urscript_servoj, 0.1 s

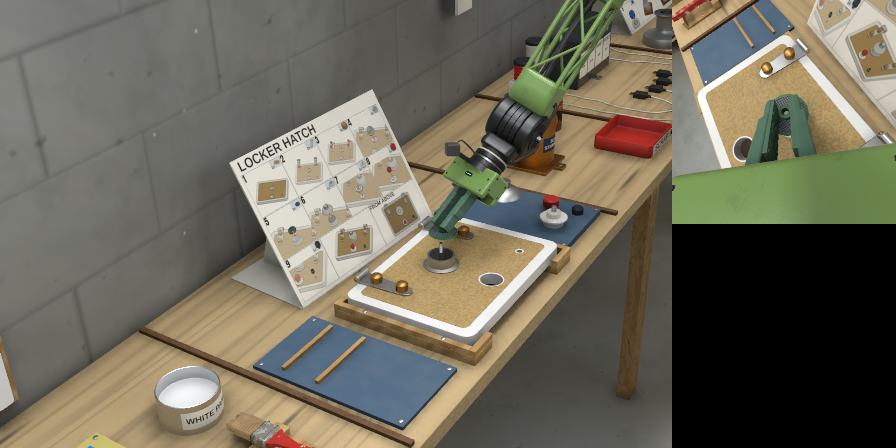R joints -2 45 101 140 19 28, 1055 80 119, 74 23 -64, 30 -95 0, 15. Torso joints 644. Base. Camera 1587 1500 979, -20 -85 -48, -96 27 -7
servoj([-0.0300, 0.7773, 1.7576, 2.4460, 0.3301, 0.4903])
rq_move(219)
set_torso([0.644])
set_base([0.000, 0.000, 0.0000])

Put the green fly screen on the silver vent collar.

servoj([-0.0342, 0.7925, 1.7466, 2.4659, 0.3341, 0.4735])
rq_move(230)
